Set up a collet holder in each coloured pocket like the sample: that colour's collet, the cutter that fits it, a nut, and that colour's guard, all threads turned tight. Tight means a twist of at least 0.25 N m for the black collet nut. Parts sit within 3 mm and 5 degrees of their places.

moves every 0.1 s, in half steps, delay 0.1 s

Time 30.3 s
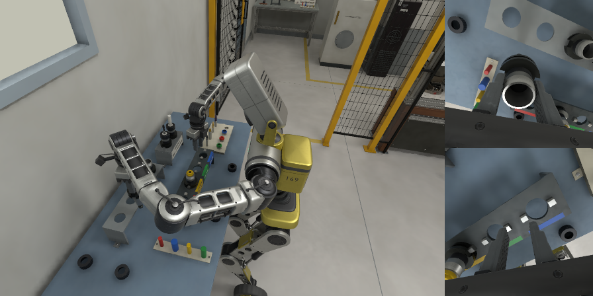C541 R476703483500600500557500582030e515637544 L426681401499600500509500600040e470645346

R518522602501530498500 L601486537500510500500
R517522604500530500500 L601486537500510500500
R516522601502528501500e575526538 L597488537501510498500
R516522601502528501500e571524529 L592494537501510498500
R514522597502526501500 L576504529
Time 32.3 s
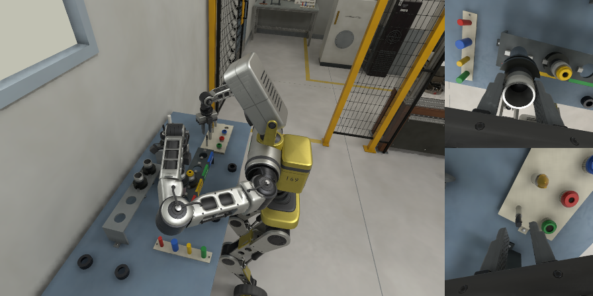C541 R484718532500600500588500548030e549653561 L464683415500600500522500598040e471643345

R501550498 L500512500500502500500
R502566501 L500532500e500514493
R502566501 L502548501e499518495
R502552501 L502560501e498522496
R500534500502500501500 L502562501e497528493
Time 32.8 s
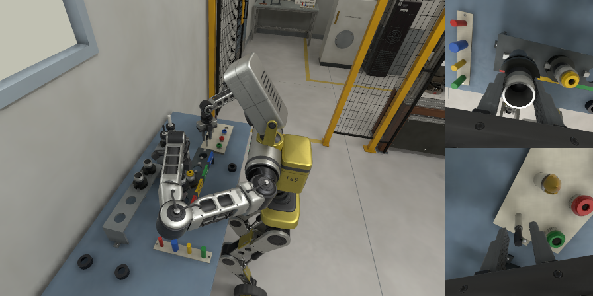C541 R484730531500600500588500548030e547656561 L463691415500600500523500597040e471647344

R500518500 L501558498e498528496
L501548498e498522499
L503534499e499514497
L502520501e499510497
L502508501e499504502
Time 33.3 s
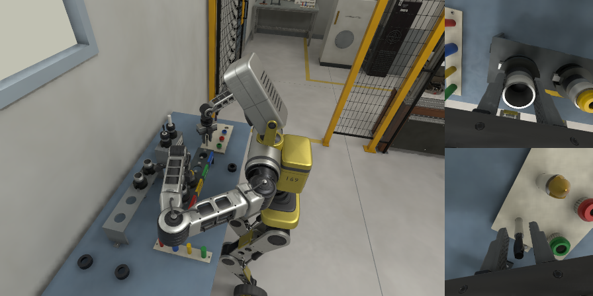C541 R484735532500600500588500548030e545657561 L464708415500600500523500597040e470654343

L500500500e500500500
hold
L500492500
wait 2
L502492501
hold
L503492502
hold
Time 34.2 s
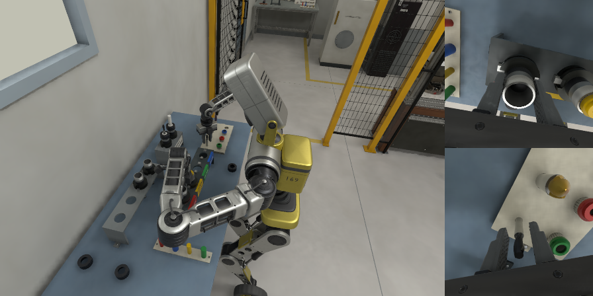C541 R484735532500600500588500548030e545657561 L463709415500600500523500597040e470655343

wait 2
L500492500
L499494497
L499498497
L500502500
hold
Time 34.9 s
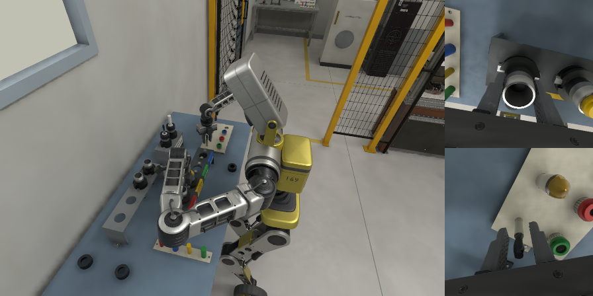C541 R484735532500600500588500548030e545657561 L464710415500600500523500597040e470655343

hold
hold
L500496500
L500502500
L500504500
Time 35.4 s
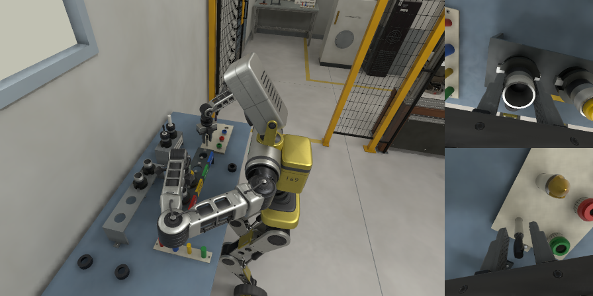C541 R484735532500600500588500548030e545656561 L464711415500600500523500597040e470656343

L502502501
hold
R502500501500500500470 L502502501502500501513
hold
L501502498
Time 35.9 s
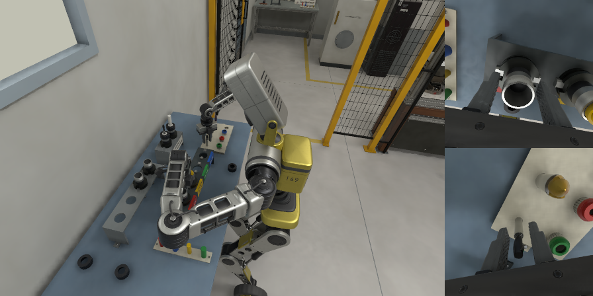C541 R484735532500600500588500548014e545656561 L464713415499600501523499597053e470657343

R500500500
R500496500 L501498498
R500478500 L501482498
R499456495e509482501 L500462500498500499506
R497434477500498500500 L495442501
R493418456500494500500 L484434507500500500500
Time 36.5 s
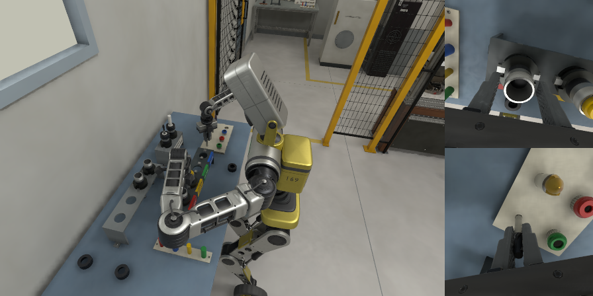C541 R484730531500600500588500548011e546655561 L464709415500600500523500597058e470655343

R490418436500486500500 L457444516e492470521
R487428420500480500500 L432462527e485476537
R485438412498474499500 L414482535
R485442409498472499500 L407494538
R485446405500472500500 L405498538
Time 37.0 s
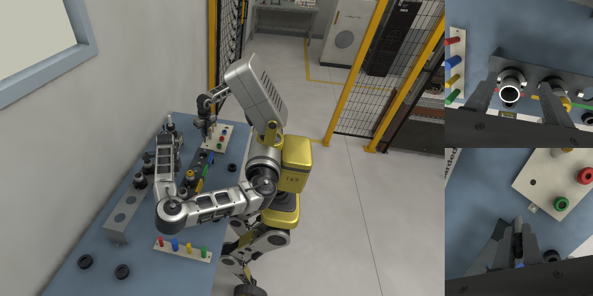C541 R481711514500600500580500560011e538647558 L450697420500600500523500597059e467649350

R486454403500472500500 L403500537
R485460400498472499500e429456448 L405500538
R484466399498472499500 L405502538
R483468396500472500500 L408506536
R484470395500472500500 L418512532
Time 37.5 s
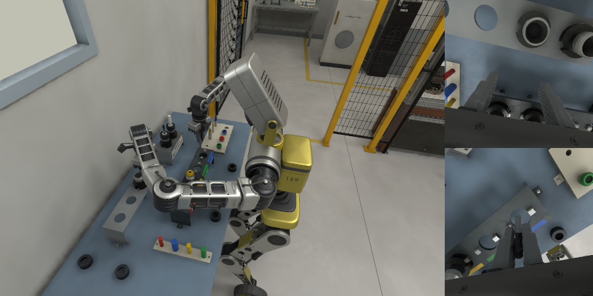C541 R477699488500600500562500579011e519636546 L425696430501600500523500597059e462650369

R484470395499472502500 L442520523
R485470397497472501500e446476423 L467526513
R485470397498472499500e451478419 L485520505
R483470396500472500500e454482414
R486476398499476502500e459488413
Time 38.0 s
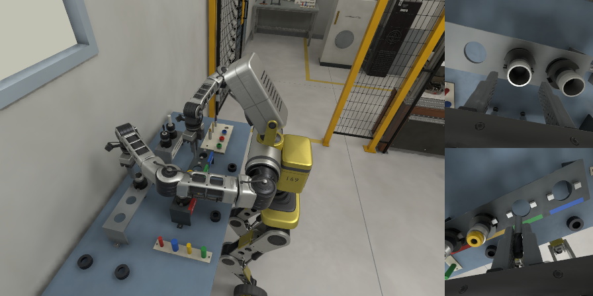C541 R473691460500600500539499592011e502629525 L412701436501600500523500597059e461652383

R487482408499480502500e467494419
R489498433499486502500e478500440
R492514458500492500500
R497514482
hold
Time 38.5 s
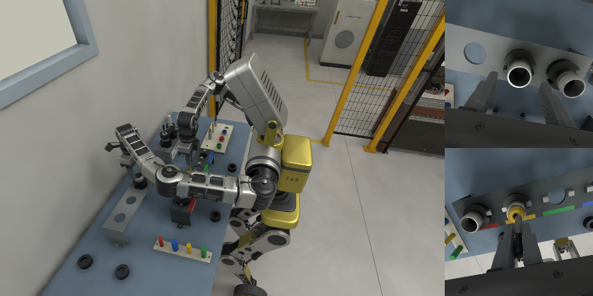C541 R470689439500600501524499597011e494628507 L412701436500600500523500597059e461652383

hold
hold
hold
L498500499
R499500502
L498500499
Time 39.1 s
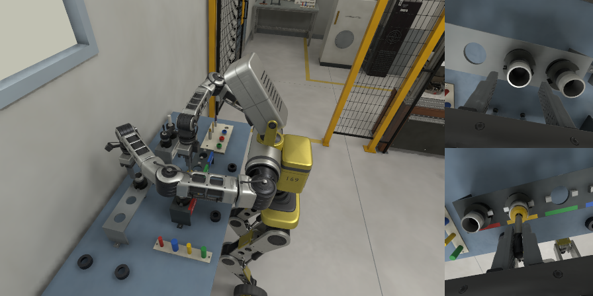C541 R470689439500600501523499597011e494629506 L412701436500600500523500597059e461652383

hold
hold
hold
R502504501 L502518501500494500500
R502508501498498499500 L502536501500490500500
R500512500 L502548501500488500500
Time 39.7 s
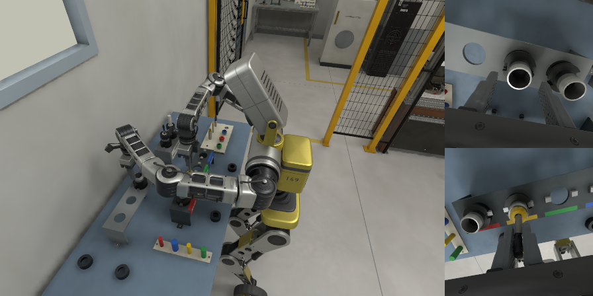C541 R470690439500600501523499597011e494629506 L412703436500600500520500598059e461653383

R500516500 L502548501500490500500
R500524500 L500538500500494500500
R500530500 L500526500
R500532500 L500512500
R500532500
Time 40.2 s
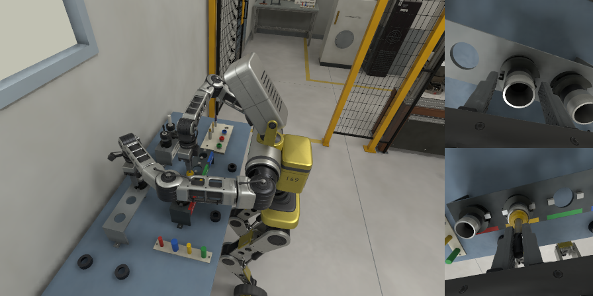C541 R470696439501600500523500597011e493632507 L412713436500600500514500599059e461658382

R500524500
R500516500
R500510500
R500508500
hold
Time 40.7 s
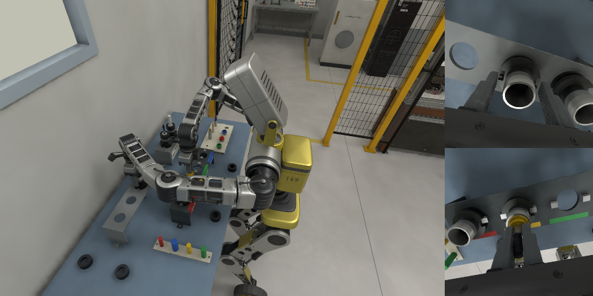C541 R470701439501600500523500597011e491634507 L412713436500600500514500599059e461658382

hold
R500504500500500500513 L498500499500500500470
hold
L500500500
hold
R500496500 L500498500
R500480500 L500480500
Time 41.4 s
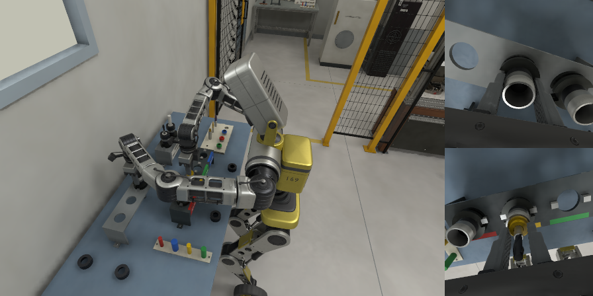C541 R470701439500600500523500597024e491635507 L412713436500600500515500599039e461658382

R500458500500500500527 L500454500
R500432500 L500416500
R504420505e520460502 L501384503
R510436522500502500500 L504382505
R516464543500506500500 L510396506
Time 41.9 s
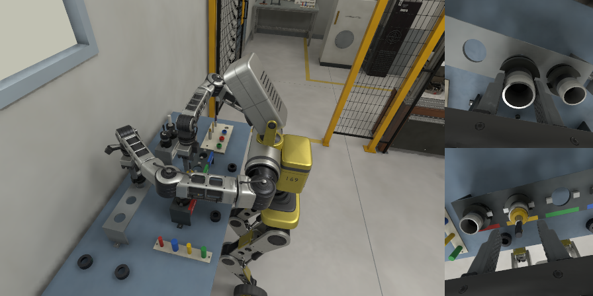C541 R469689439500600500523500597051e494629507 L412700435500600500514500599040e461652383

R524496568500510500500 L537422515
R532520587500514500500 L565440527
R535536593500518500500 L589462539500504500500
R535540593500522500500e546516583 L597476544
R535542593500524500500e552520580 L600484544500504500500
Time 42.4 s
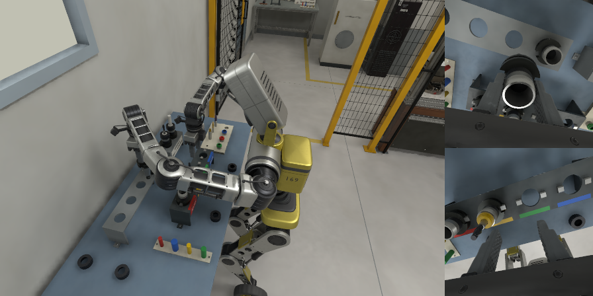C541 R475687455500600499531501595051e502629525 L422682440500600500515500599040e463643382

R533540592502524501500e559524577 L599486541500504500500e504484500
R533542592503524499500e563528573 L602486545500504500500e504484509
R532540594501524498500e570532570 L601486546501504498500e505486519
R533540592500524500500e577538567 L601486546501504498500e505484526
R535542593500522500500e582542561 L598488543500504500500e507484532
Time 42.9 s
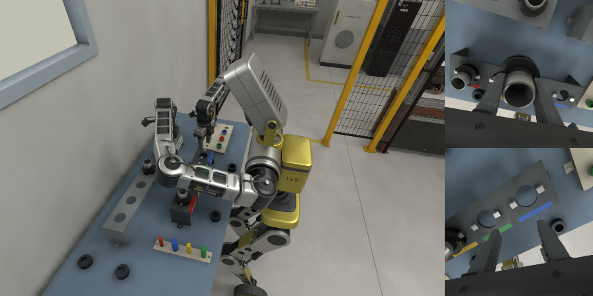C541 R484700483500600500553500585051e519636546 L450680452500600500519500598040e464640383

R533542592501522498500e586542554 L596490541500504500500e507486535
R533542592501524498500 L587496538500504500500e508490537
R533540592502524501500 L562508528e506496529
R532540594502524501500 L535516516e502502515
R532540594503524499500 L515510507e500504507
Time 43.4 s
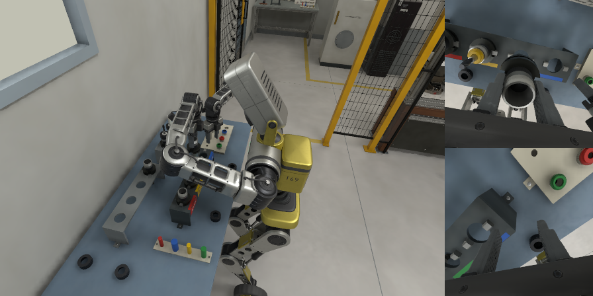C541 R493711507500600499570501572051e543648560 L474681463500600500523500597040e465637392

R533540592501524498500
R533540592500522500500
R533542592502522501500
R530544586503518499500
R526546576501514498500
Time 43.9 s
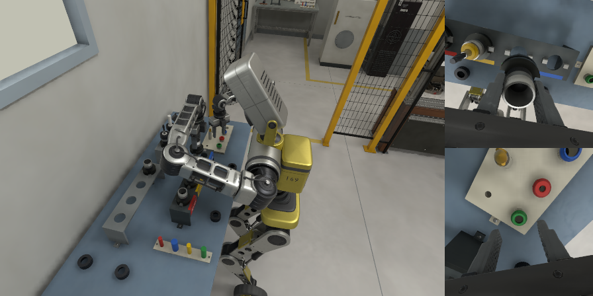C541 R502722532500600499583501555051e568661562 L475683463500600500522500597040e465638393

R519542554500510500500
R510536529502506501500
R504520512
R501506503
hold
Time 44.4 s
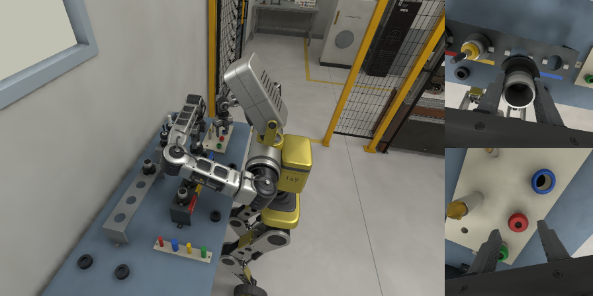C541 R506732545500600500588500548051e576664560 L475683463500600500522500597040e465638393

hold
hold
hold
R499498497
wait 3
R502518501 L501500498
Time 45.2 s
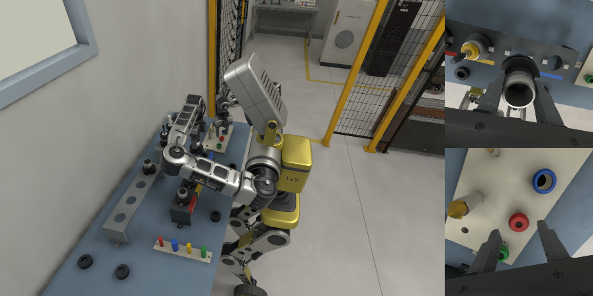C541 R506732544500600500588500548051e575664560 L475683463500600500522500597040e465638393

R502536501 L501512498
R500538500 L500532500
R500526500 L500548500
R501514498 L501560498
R501504498 L501564498
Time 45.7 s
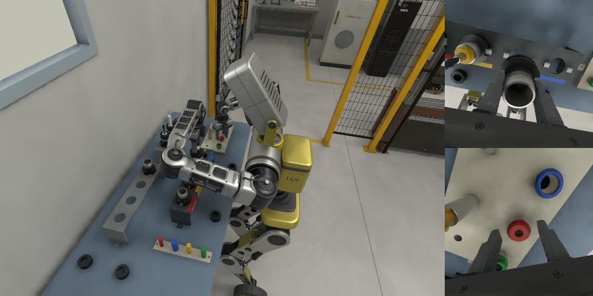C541 R506739544500600500588500548051e573663561 L475691463499600500522500597040e464642392

L503558499e495528501
L502548501e496524500
L502532501e497516501
L501520498e498510499
L500508500e500502500
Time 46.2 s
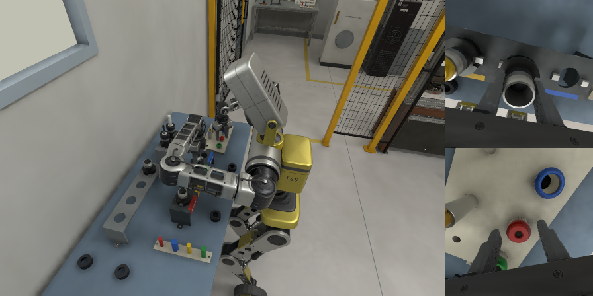C541 R506739544500600500588500548051e573663561 L475707463500600500522500597040e462650392

L501502498
hold
L502492501
hold
hold
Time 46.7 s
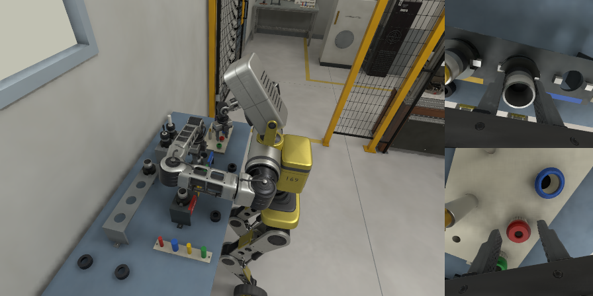C541 R506739544500600500588500548051e573664561 L475709463500600500522500597040e462651392

L501494498
L501496498
L501498498500502500500
L502500501
hold
hold
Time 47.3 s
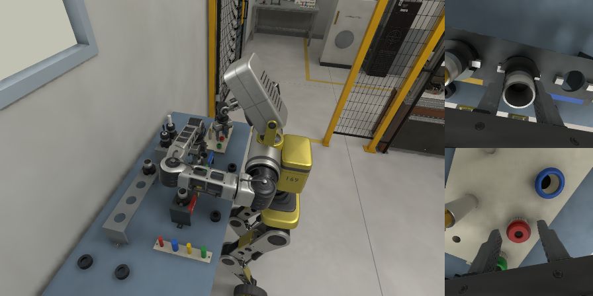C541 R506739544500600500588500548051e573664561 L475710463500600500523500597040e462652392

hold
hold
L500496500
L500502500
L501504498
L501502498
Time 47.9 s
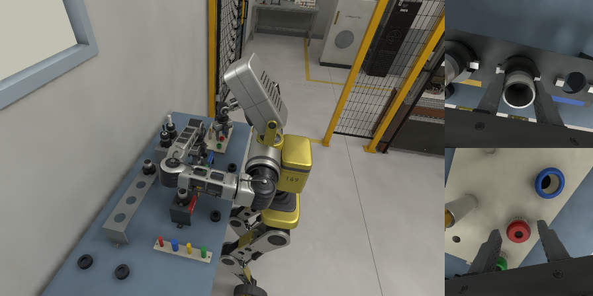C541 R506739544500600500588500548051e573664561 L475712463500600500523500597040e462653393

hold
R500500500500500500470 L500502500500500500513
hold
hold
hold
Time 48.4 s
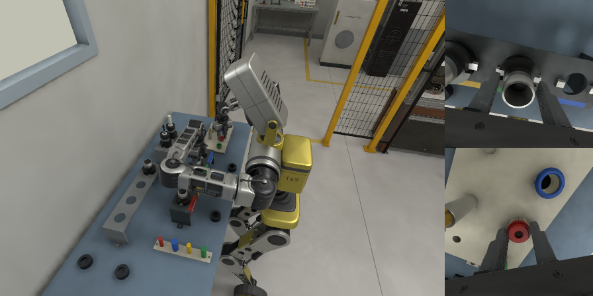C541 R506739544500600500588500548032e573663561 L475713463500600500523500597053e462653392

R500496500 L501498498
R500480500 L503478499
R498456496 L500452500500498500522
R494436475 L494424494500496500500
R484426453500498500500 L486406485499494497500
R477432430500494500500 L471406466500484496500
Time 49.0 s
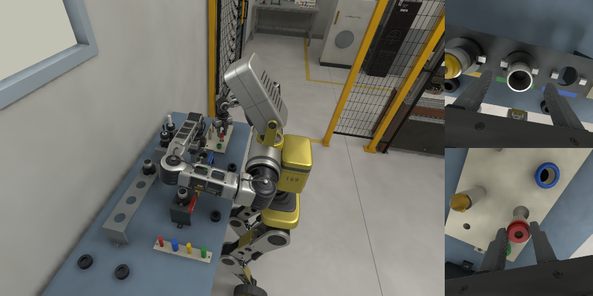C541 R506731542500600500588500548032e574663561 L475703463500600500522500598075e463649392

R472442415500490500500 L455420447499472495500
R470450410500488500500 L439446431500458493500e502476431
R469452407498484499500 L431470424500446488500e501490424
R469454407498482499500 L427494419501436487500
R469454407500482500500e404448485 L427510419504428486500
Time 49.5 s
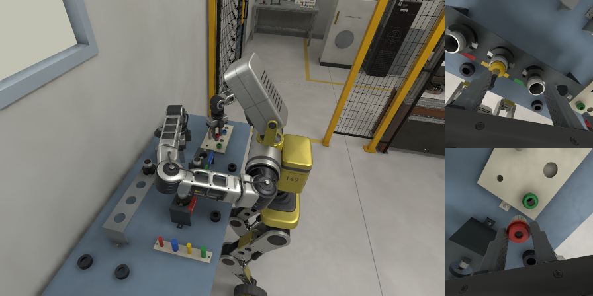C541 R498716521500600500583500556032e557656562 L462685449506600501492499600075e463641377

R469454407499482502500 L428522422505424487500
R471454408500482500500 L429530425507422485500
R469454407498482499500 L429534425510422487500
R469454407497480501500 L426536425511424490500
R469454407499480502500e417454443 L426534425511424493500e524522433
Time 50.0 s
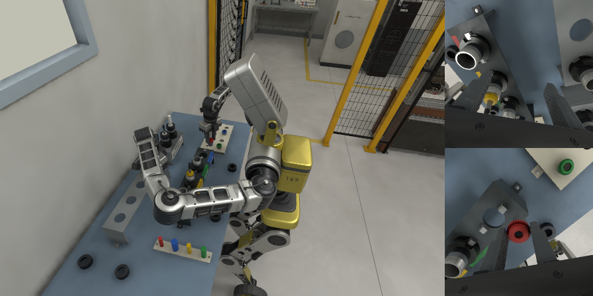C541 R489703494500600500571500571032e531643555 L441692426514598517425500566075e466648355

R470454410500482500500e422452435 L425534427513424494500e525520438
R469454407500482500500e428458429 L423534426515422495500e526522441
R469454407499480502500e437466427 L421536425515422498500e527524446
R471454408499480502500e443468424 L421534425514424499500e528520454
R471454408498482499500e448470420 L420534424515424502500
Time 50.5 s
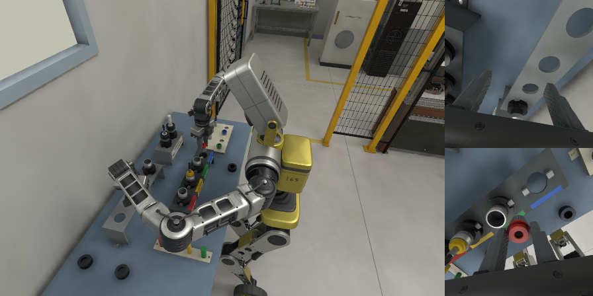C541 R481690469500600500557500582032e511632537 L420702406500594535400500500075e472655339

R469454407498482499500 L418534423513422505500
R468456409499482502500 L417534420514422508500
R471462413499480502500 L418532418513424510500
R473470414500480500500 L419532417513424510500
R473486416500482500500 L418534416510422511500
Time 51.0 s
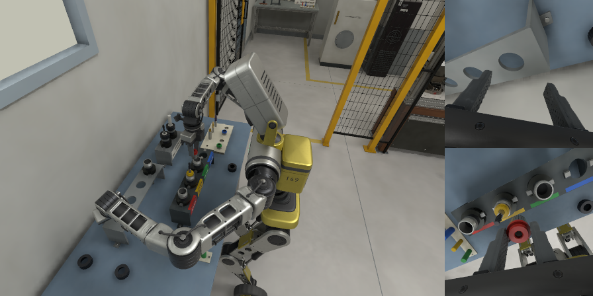C541 R474679445500600500542500591032e498626515 L398711385469588536425500434075e479659331

R474504419499482502500e477502418 L419536417508424514500
R473528421499482502500e477514421 L427542424505428515500
R474548424499484502500e476526423 L436550431503436514500
R476562427500488500500 L443564440503448511500
R478562436499492502500 L451572450501460510500
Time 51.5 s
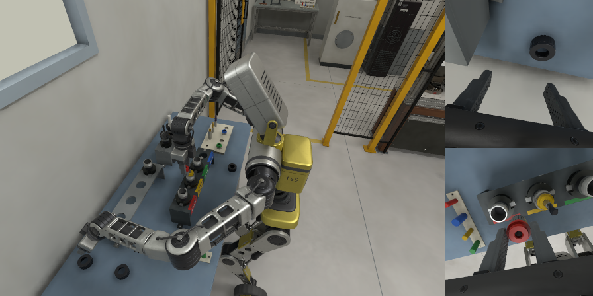C541 R467685423500600500527500596032e491629493 L379722364443581512480501402075e478663332

R485554456499494502500 L468564464499472506500
R491542476 L483548483498484503500
R497524493 L493524496
L499510502
hold
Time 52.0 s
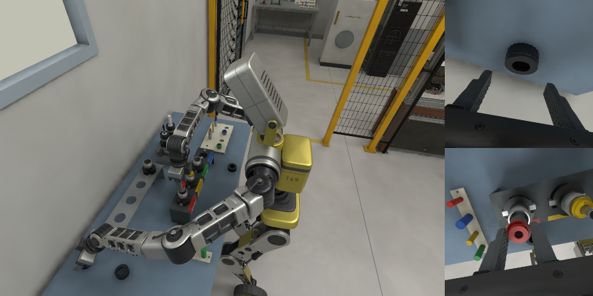C541 R464696415500600500523500597032e488636482 L373735357439579502498500400075e473670338

L501500503500500500500
hold
R500500500 L500502500
R500504500 L497522501
R501510498 L496542502
R501518498 L497546501
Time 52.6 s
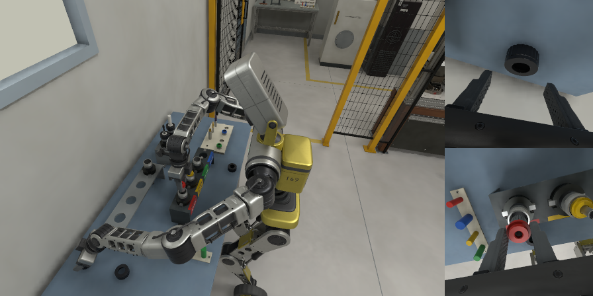C541 R464697415500600500523500597032e488636483 L373737357438579501498500400075e473671339

R500524500 L498532499
R500526500 L500518500
R500524500
R500520500
R500514500
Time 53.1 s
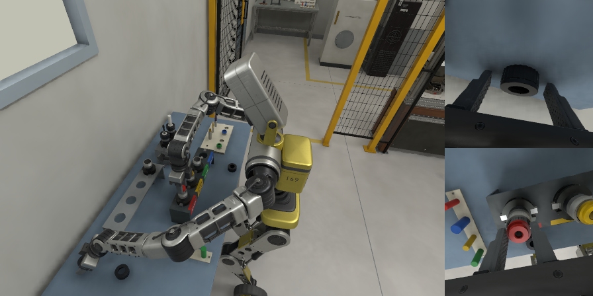C541 R464703415500600500524500597032e487639482 L372744357439579502498500400075e472675342

R500508500
R500504500
hold
hold
R500502500500500500513 L500500500500500500464
hold
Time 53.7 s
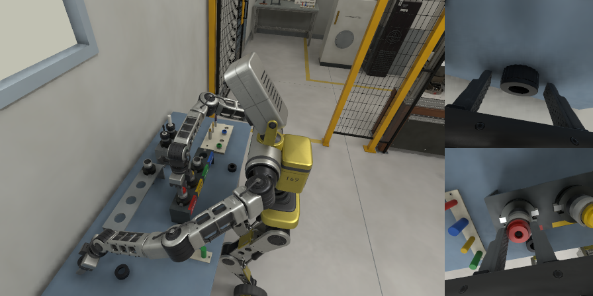C541 R464705415500600500523500597032e487641482 L372744357439579501498500400075e472675342

hold
hold
R500488500 L502486501
R500468500 L505464503
R502444513 L515438514500498500500
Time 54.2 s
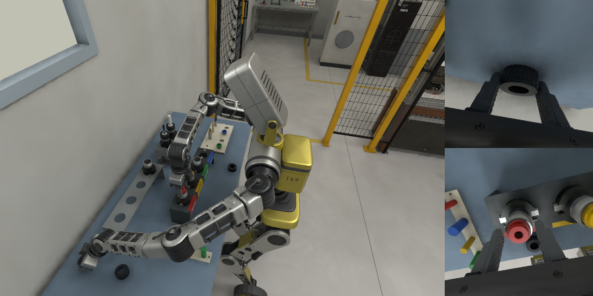C541 R464705415500600500523500597045e487640482 L373743357439579501498500400050e472674342

R507424532500502500500 L532420528e518446462
R510424557500506500500 L547416542500496500500e522448460
R516436578500512500500e520458575 L559422549500494500500e524458463
R519458593501516498500e524466589 L565432555500492500500
R518480602501522498500 L566436558500490500500
